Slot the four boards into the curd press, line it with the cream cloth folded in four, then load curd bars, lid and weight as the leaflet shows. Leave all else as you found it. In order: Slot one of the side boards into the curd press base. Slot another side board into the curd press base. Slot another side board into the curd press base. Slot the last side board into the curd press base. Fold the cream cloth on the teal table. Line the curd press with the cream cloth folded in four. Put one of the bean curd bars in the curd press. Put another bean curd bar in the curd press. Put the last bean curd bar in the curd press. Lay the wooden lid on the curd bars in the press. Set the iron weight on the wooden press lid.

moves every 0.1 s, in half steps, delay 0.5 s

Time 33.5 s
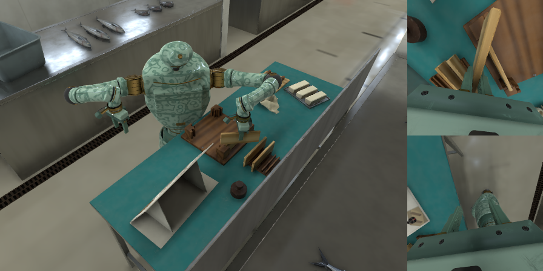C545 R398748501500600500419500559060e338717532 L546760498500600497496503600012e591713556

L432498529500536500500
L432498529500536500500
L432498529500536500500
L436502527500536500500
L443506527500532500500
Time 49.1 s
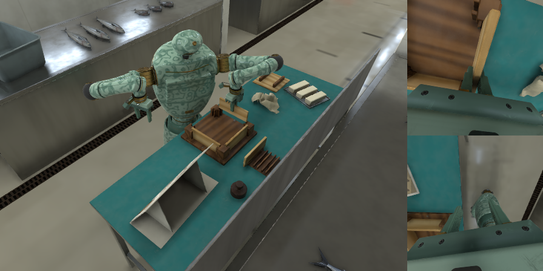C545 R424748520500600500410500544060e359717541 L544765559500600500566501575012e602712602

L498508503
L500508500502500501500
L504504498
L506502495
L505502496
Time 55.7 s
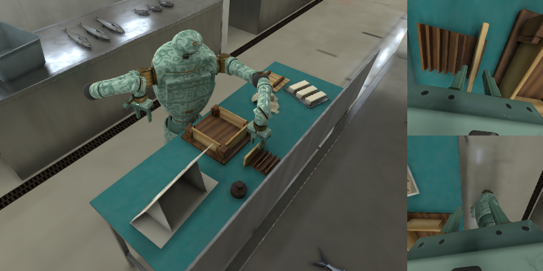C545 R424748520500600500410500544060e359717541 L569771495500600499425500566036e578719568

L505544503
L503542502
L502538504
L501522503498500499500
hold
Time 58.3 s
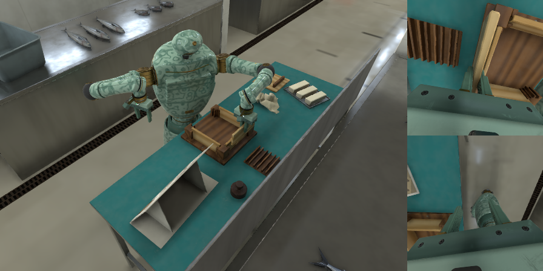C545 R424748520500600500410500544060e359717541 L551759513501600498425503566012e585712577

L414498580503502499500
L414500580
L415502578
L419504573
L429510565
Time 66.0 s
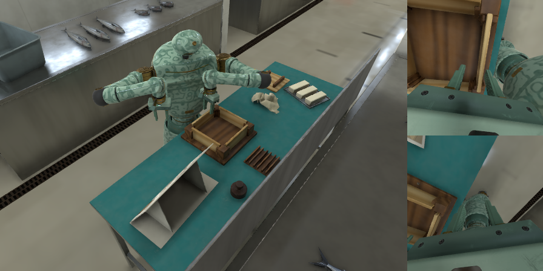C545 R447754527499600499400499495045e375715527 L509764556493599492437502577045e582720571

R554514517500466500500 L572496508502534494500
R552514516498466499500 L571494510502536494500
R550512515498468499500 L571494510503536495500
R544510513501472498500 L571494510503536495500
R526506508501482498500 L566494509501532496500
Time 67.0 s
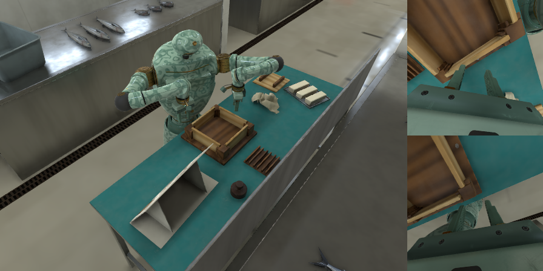C545 R475762535500600500421500439045e405715516 L549762561499600499499501600045e604716605

hold
hold
R499498502 L499498502
R499490502e499484504 L499490502e498496499
R501476503e497458512 L499474502e496484502
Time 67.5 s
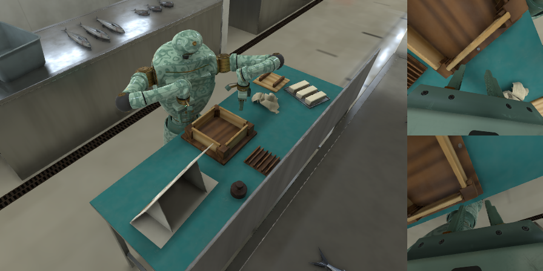C545 R475762535500600500422500438045e406715516 L555761561501600499509501600045e606716612

R499460504497500501500e495440518 L498460503e494474505
R498450503e494432523 L498450503498500499500e493462507
R499448502e491434523 L498450503e493458507
R499452502e493440522 L500452500e492456509
R500454500e494444520 L500456500e493454510
R500454500e495444518 L500456500e492454509
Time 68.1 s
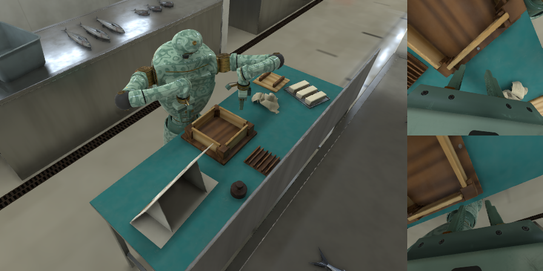C545 R475760535500600500422500438045e405711517 L555759561501600499509501600045e606714612

R499456502e496444519 L500454500e492454509
R500456500e496444519 L500454500e492454509
R500456500e498446518 L500456500e493456507
R500458500e499450516 L500460500e493458507
R500464500e497452515 L500464500e493458507
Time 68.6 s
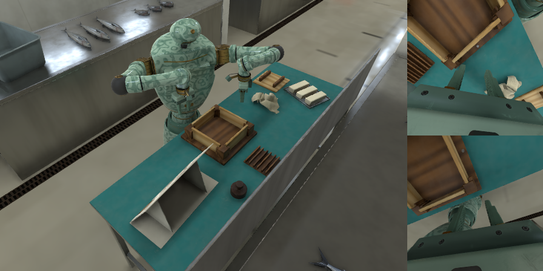C545 R475746535500600499422499438045e404694523 L554745562501600499509501600045e604703614

R500476500501500498500e499458512 L500474500502500501500e497464505
R500490500e502474508
Re501492503
hold
R500496500500500500500 L498496499
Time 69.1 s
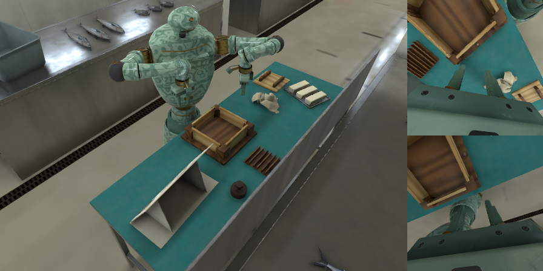C545 R475734535500600499422499438045e403679528 L555733562501600499509501600045e601690616

R499496502
hold
B499503505
B497510514
B494518525
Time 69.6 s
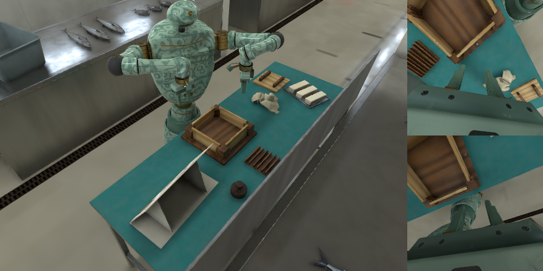C545 R475732535500600500422500438045e403673529 L555731561501600500509500600045e601686617

B491526536
B489533546
B487539554
B485542559
B484544563
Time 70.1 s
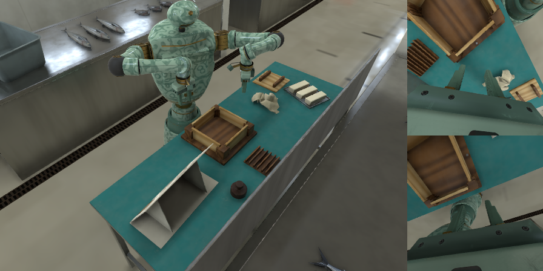C545 R478732536500600500423500437045e406673529 L557730564501600500507500600045e603686620

B483545565
B484545563
B485543560
B486539555
B488534548
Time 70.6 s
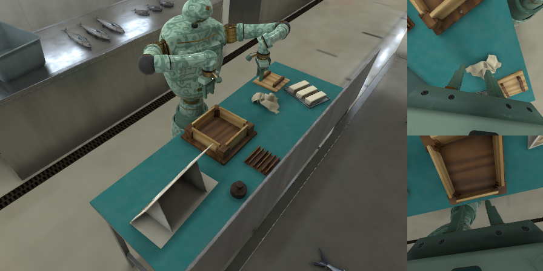C545 R512732553500600500435500424045e442673533 L584731594501600500489500599045e619686657

B491528539
B493520528
B496512517
hold
hold
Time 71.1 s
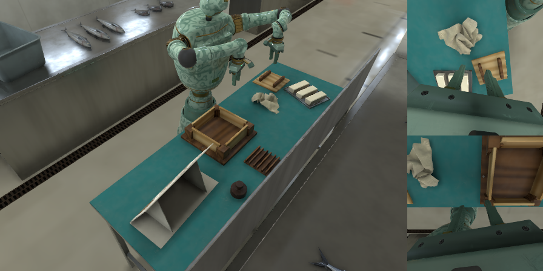C545 R549732583500600500455500411045e485673547 L610731640501600500467501594045e629686709

R514522507500496500500 B500500500
R531544521500492500500
R548564533500488500500
R557576534500486500500
R558584535501486498500
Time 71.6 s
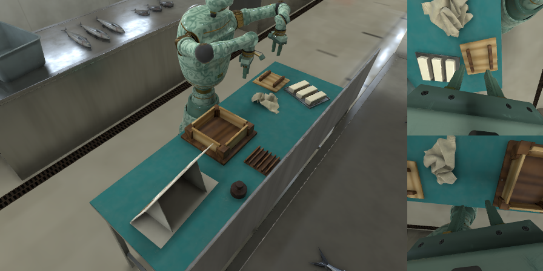C545 R562731597500600499463500407045e502673556 L617730660501600500458501591045e630686730

R559584538499486497500
R561582539499484497500
R559584538499484497500
R549586531499488497500
R537586523501490498500
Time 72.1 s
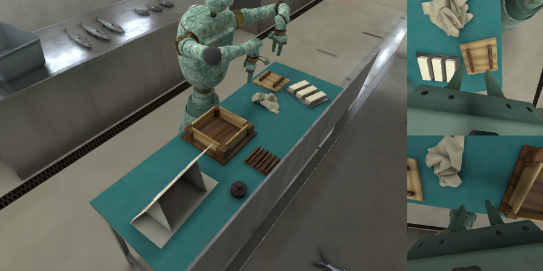C545 R571745603499600500471500404045e513680560 L617730660501600500458501591045e630686730

R521578512
R508564503
R500536500
R500512500498500499500
hold
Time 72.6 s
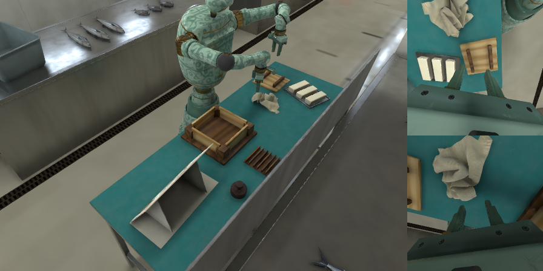C545 R585765612500600500483500401045e530694570 L617730660501600500458501591045e630686730

hold
hold
hold
R497498501
R497496501
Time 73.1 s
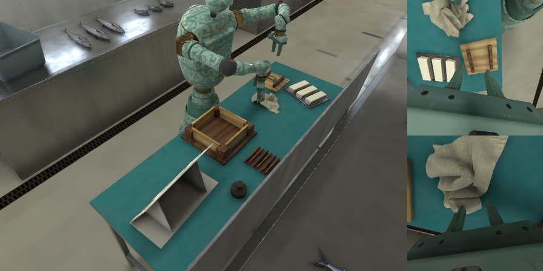C545 R589782614500600500486500401045e533702574 L617730659501600500458501591045e630686730

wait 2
R500500500
hold
R499508502
R498522499500502500500
R498534499
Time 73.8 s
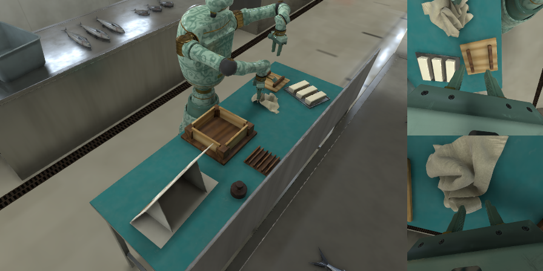C545 R589781614501600500486500401045e533702574 L617730659501600500458501591045e630686730

R498538499500502500500
R498538499e499532504
R498534499498502499500
R498530499
R498524499
R500516500
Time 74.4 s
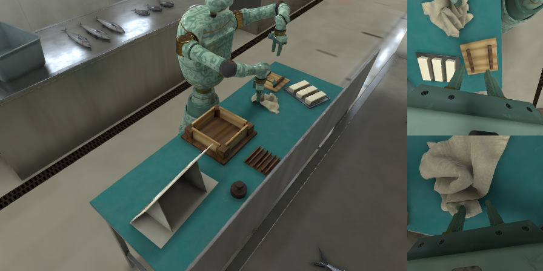C545 R589787614500600500485500401045e533705574 L617730659501600500458501591045e630686730

hold
R498508499
hold
hold
R498508499499500502491 L500500500
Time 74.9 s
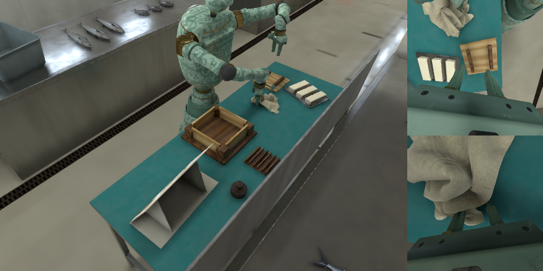C545 R589794614501600499484499401045e533711576 L617730660501600500458501591045e630686730

R498508499497500501480
R499506497
R498504496497502501490 L500498500
R498506496499500502490
R498508496499500502492 L500500500
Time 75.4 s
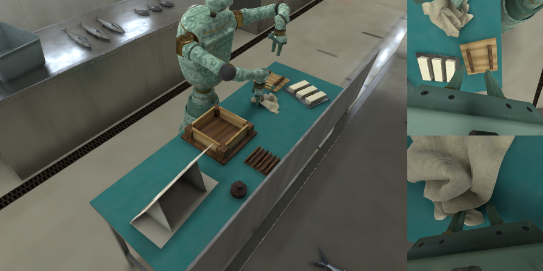C545 R589794614501600500484500401043e533711575 L617730660501600500458501591045e630686730

R498506496497500501492 L498500499
R497504498497500501495 L498498499
R497506498499500502495 L500498500
R498504499 L498504499
R497484501 L490520493
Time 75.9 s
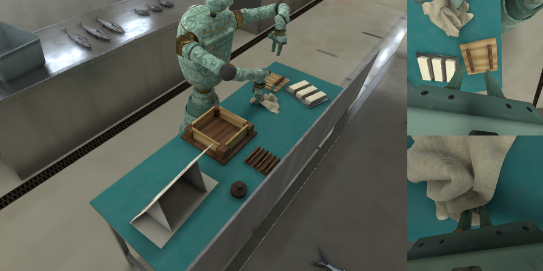C545 R589794614500600500484500401010e533711576 L617730660501600500458501591045e630686730

R496460499 L479536488
R489438498 L471546485
R479432495 L468548483
R460434492 L468550483
R443438488 L468550483
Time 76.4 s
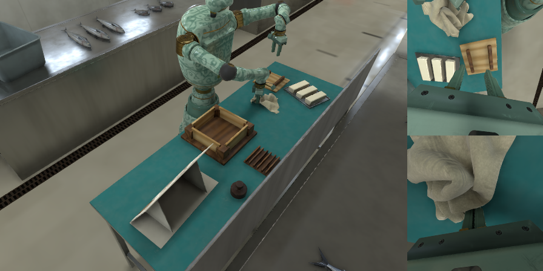C545 R589794614500600499484499401002e534711576 L617731659501600500458501591045e630686730

R434440484 L468550483
R431440484 L468550483
R431442484499500502500e448464462 L469552486
R432444485 L470550484
R438448484 L470550484497500501500
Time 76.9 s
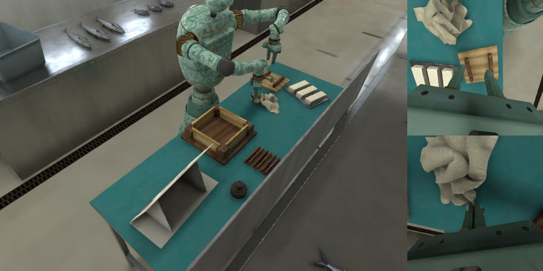C545 R582778612500600499484499401002e530701570 L609744655501600500458500591045e631692725

R449456487 L468550483
R470476494 L470550484
L470550484
L472548484
L476540486
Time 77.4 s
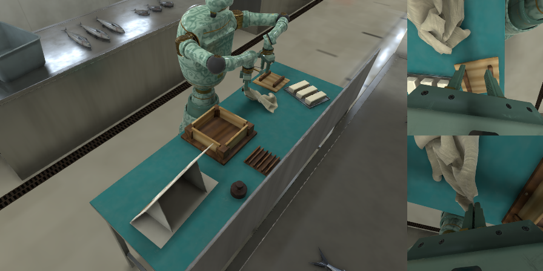C545 R564762608501600498484499401002e516690560 L601758650501600500458501591045e632700716

L484522492
R499498502 L494508498
L499500502
hold
hold
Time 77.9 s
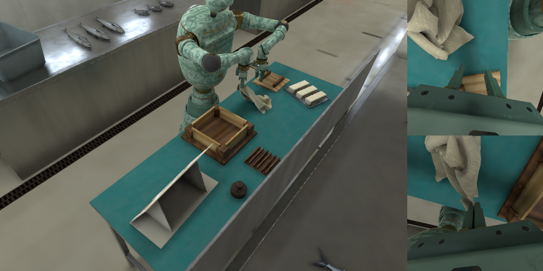C545 R559758606500600499484499401002e510686557 L593772646501600499458501591045e631708708

hold
L497502498500498500500
L485516483500490500500
L473532465500484500500
R498500499 L462548452500478500500
L460562449499476502500
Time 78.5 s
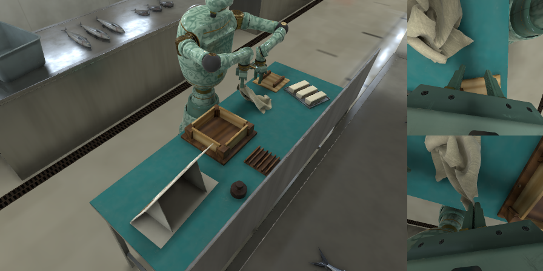C545 R559758607500600499484499401002e510686557 L591774645501600499458501591045e631711706

L472566466499484502500
L487560487
L497544498
L500528500498500499500
L498512499
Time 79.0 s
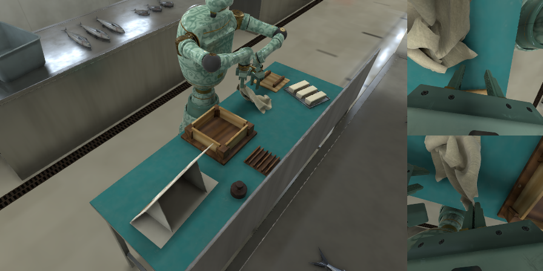C545 R559758606500600499484499401002e510686557 L585782637500600499447501585045e628716697

L499504502
hold
hold
L499506502502500501491
L499506502502500501480
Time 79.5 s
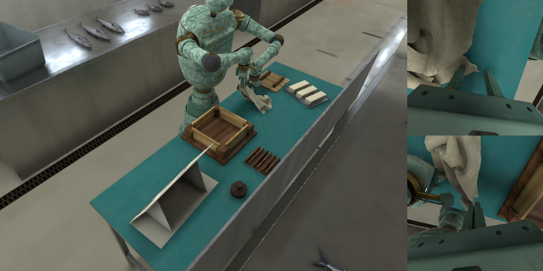C545 R559758607500600499484498401002e510686557 L582794634500600499442501582044e624725693

L499504502
L498504503502500501490
L498504503502500501490
L498506503502502501492
L498504503502502501492
hold
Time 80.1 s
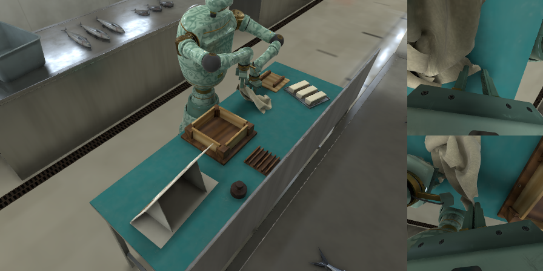C545 R559758607500600499484499401002e510686557 L583794633500600498442502582025e624725693

L498504503502500501495
hold
L498486503
L498464503
L499450502
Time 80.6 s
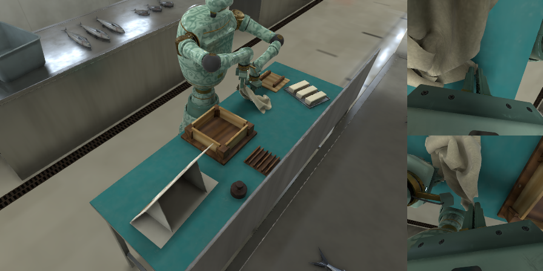C545 R559758606500600499484499401002e510686557 L583794633500600498443502582007e624725693

L501452503
L501470503501500498500
hold
hold
hold
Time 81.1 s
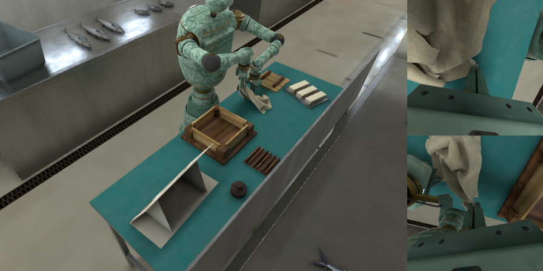C545 R559758606500600499484499401002e510686557 L582791634500600498443501582002e624723693

R494488498503510499500 L503476507499498502500e505496513
R486476495507520497500 L504450515498496503500
R479466495509528497500 L507428522497494505500
R476460496512532496500 L509416526497492505500
R477458494514536497500 L510408528497492505500
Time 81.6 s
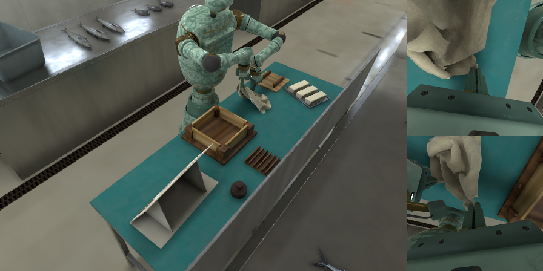C545 R559758606500600499484499401002e510686557 L582784634500600499442501582002e626719692

R476458493514536497500 L510406528497492505500
R473456494514536497500 L510406528497492505500
R476456493512536496500 L509408530497492505500
R476456493512536496500 L509408530497492505500
R476456493514536497500 L510406528497492505500
